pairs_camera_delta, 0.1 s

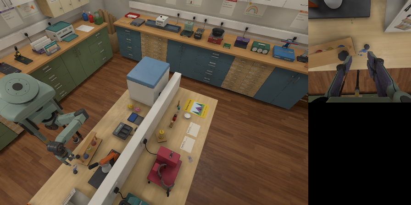R -640 446 1183, -1 64 77, -49 66 -56, 42. Base. Camera 1384, 1 -64 -77

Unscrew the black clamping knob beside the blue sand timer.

position x=+19 y=-31 z=+15 rotation rx=+0.0 ry=+4.8 rz=+5.8 | base forward=+0 left=+0 turn_left=+0.0
